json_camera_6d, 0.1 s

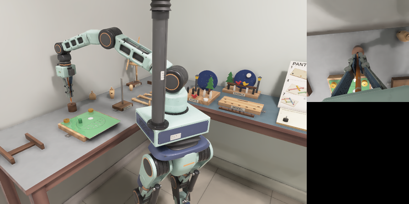R -519 -49 1219, -4 91 41, 43 -35 83, 7. Base. Camera 1438, 1 -92 -40
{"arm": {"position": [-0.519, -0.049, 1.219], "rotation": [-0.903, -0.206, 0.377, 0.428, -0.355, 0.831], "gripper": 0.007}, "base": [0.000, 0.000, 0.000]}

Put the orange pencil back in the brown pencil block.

{"arm": {"position": [-0.519, -0.035, 1.225], "rotation": [-0.903, -0.208, 0.376, 0.428, -0.355, 0.831], "gripper": 0.000}, "base": [0.000, 0.000, 0.000]}
